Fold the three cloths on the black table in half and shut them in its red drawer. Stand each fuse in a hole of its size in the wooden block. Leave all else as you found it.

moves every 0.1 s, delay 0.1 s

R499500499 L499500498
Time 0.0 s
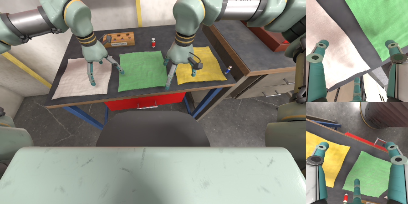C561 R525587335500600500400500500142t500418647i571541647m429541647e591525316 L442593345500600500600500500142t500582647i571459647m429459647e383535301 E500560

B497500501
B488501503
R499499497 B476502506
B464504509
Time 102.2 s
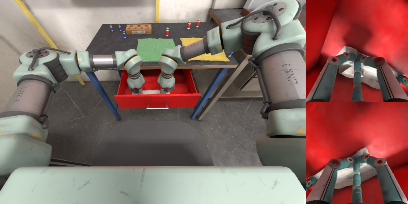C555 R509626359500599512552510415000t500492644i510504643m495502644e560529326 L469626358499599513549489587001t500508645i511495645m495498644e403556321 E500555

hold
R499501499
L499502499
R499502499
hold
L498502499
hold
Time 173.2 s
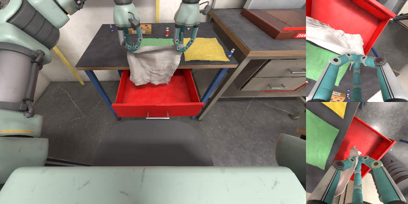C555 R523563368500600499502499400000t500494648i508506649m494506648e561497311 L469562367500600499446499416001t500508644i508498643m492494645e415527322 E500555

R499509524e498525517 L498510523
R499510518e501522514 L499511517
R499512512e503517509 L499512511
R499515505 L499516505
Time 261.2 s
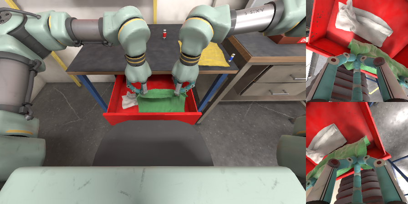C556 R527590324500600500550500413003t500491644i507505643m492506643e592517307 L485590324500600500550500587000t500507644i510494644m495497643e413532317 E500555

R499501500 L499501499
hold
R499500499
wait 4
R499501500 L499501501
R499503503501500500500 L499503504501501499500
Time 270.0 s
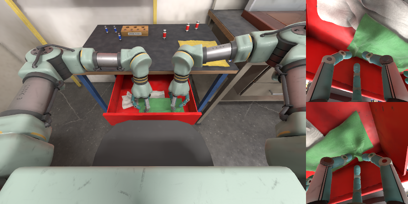C556 R527616324500597477550480416030t500477646i520512646m480512646e589536314 L485616321500597476550520584030t500523647i520488646m480488647e415552320 E500555

R499459509508500500500 L498459512509500500500
R499459510509500500500 L498459513509500500500
R499459511508500500500 L497459514509500500500
R499459512508500500500 L497459514508500500500
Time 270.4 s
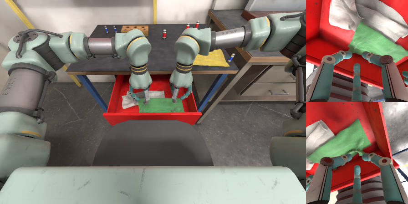C556 R527603327500599485550487414030t500477646i520512646m480512646e590527311 L485603326500599485550513586030t500523647i520488647m480488647e414542319 E500555

R499459512508500500500 L497460514508500500500
R500462511508500499500e501477490 L497462514507500500500e508477498
R500466510507500499500e500480491 L497466513507500500500
R500472508506500500500e501485492 L497472511506500500500
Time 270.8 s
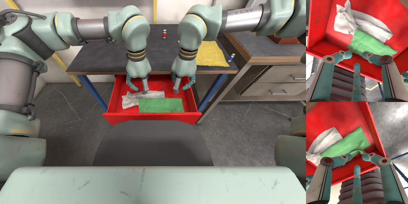C556 R528590332500600494550495413030t500477646i520512646m480512646e590518308 L485590331500600494550505586030t500523647i520488647m480488647e414532318 E500555

R500478506504500500500 L497479508
L498487505503500500500
R499493501
hold
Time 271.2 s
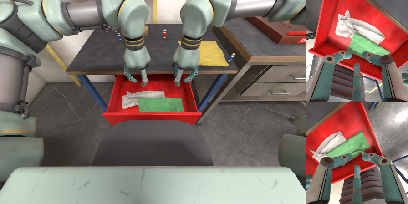C556 R526580337500600500550500413030t500477646i520512646m480512646e588510308 L482580337500600499550500587030t500523647i520488647m480488647e412525319 E500555

L499499499
hold
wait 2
L498501499501502501500t500495500i497502500m504502500
L496502499501505503500t500494500i496502500m504503500
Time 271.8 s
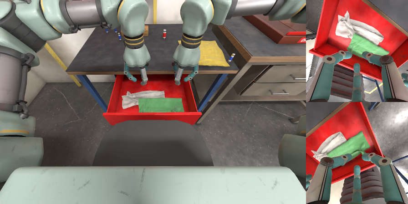C556 R526579337500600500550500413030t500477646i520512646m480512646e588509308 L482579338500600500550500587030t500523647i520488647m480488647e412524319 E500555

L494505500503508506500t500494500i496502500m504503500
L492507500504511508500t500494500i496502500m504503500
L490510501505513510500t500494500i496502500m505503500
L488512502506515511500t500494500i496503500m505503500
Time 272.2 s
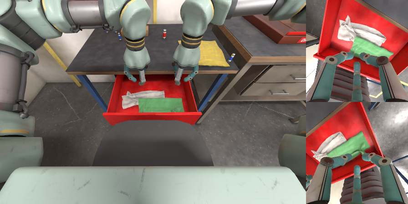C556 R526579337500600500550500413030t500477646i520512646m480512646e588509308 L480581338494600504558500582018t500515647i516491647m485491647e413523319 E500555

L487514504506516511500t500494500i496503500m505503500
L487516505506517511500t500494500i496503500m505503500
L486517505506517512500t500494500i495502500m505503500
L486518505506517512500t500495500i495502500m505503500
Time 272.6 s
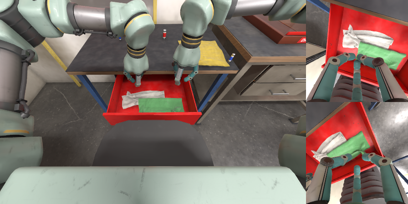C556 R526579337500600500550500413030t500477646i520512646m480512646e588509308 L476586340483598512571504570005t500508647i511494647m490495647e415520319 E500555

L486519506507517512500i495502500m505503500
L486521507507517512500t500498499i495503500m505503499
L486522507507517512500t500496498i497502498m505503497
L485523507506517512500t500495497i496503497m506504496
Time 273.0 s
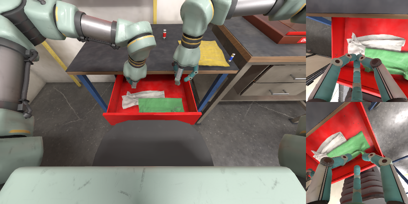C556 R526579337500600500550500413030t500477646i520512646m480512646e588509308 L472592343474594523582509556000t500506648i508495648m493496648e418519319 E500555

L485524508506516512500i496503497
L484526509506516511500t500494497i495503497m507504496
L483529510506515511500
L482531512506515510500
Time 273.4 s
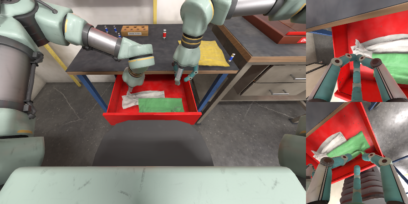C556 R526579337500600500550500413030t500477646i520512646m480512646e588509308 L467599346467588535589517542000t500506647i507495647m494496648e420519320 E500555

L482533513505515510500
L483535514505515510500t500495497m506504496
L484536515506515511500t500496497
L485536515506514510500
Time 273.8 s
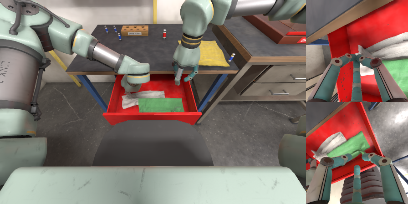C556 R526579337500600500550500413030t500477646i520512646m480512646e588509308 L462608351464582544592525530000t500506647i507495647m494495648e421523321 E500555

L486533514504510507500
L488529513m506503497
L491524511
L494518508m505503497
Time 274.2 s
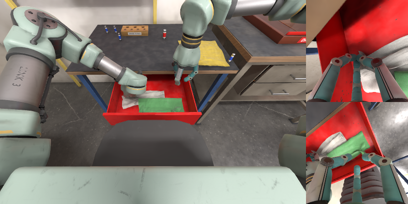C556 R526579337500600500550500413030t500477646i520512646m480512646e588509308 L458619356463577552593532520000t500506647i507496647m494496647e423530323 E500555

L496511505t500496498
hold
hold
Lt500494498
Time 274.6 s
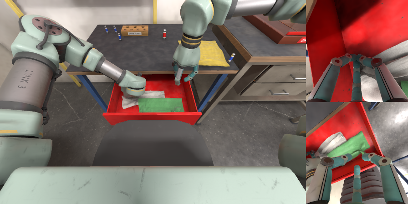C556 R526579337500600500550500413030t500477646i520512646m480512646e588509308 L457624358463577552593532519000t500506647i507496647m493496647e423534324 E500555

L499500499t500490496i491505495m510506494
Lt500487494i487508492m514508491
L499501499m514509491
L499502499501500500500t500488494m514509491
L499503499t500488494m514510491
L499504499
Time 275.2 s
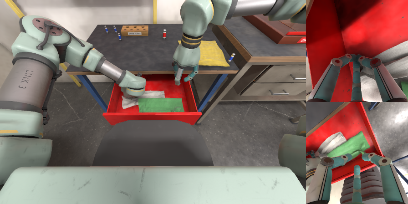C556 R526579337500600500550500413030t500477646i520512646m480512646e588509308 L456624358463576553593532519000t500504647i506495647m494495647e423534324 E500555

hold
L498502499
L498501499
hold
L499501499
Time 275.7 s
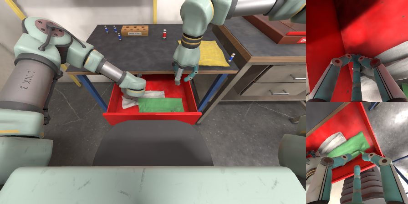C556 R526579337500600500550500413030t500477646i520512646m480512646e588509308 L456625359463576553593532519000t500504647i506495647m494495647e423535324 E500555

hold
hold
L499500499
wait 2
L498500498
L497500497500501500500
L495500496
L494501496
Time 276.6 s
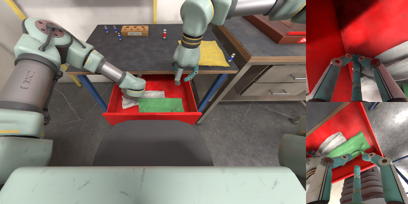C556 R526579337500600500550500413030t500477646i520512646m480512646e588509308 L456626358463576553593532519000t500504647i506495647m494495647e423535324 E500555

L494501496
L494501496
L493501496t500491496i491506495m510508494
L493501495t500490495i490507494m512508493
